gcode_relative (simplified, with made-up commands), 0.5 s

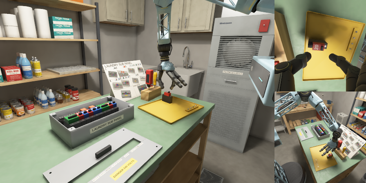R 598 -392 126, -16 3 -99, -96 23 17, 50, tips 0 -38 176, 30 125 157, 0 36 178, -30 124 157. Camera 252 626 424, 47 -82 -31, -86 -50 1

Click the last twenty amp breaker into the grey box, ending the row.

G91 G1 X-1.9 Y-9.7 Z-4.1 A0.0 B0.6 C-4.1 S50.1
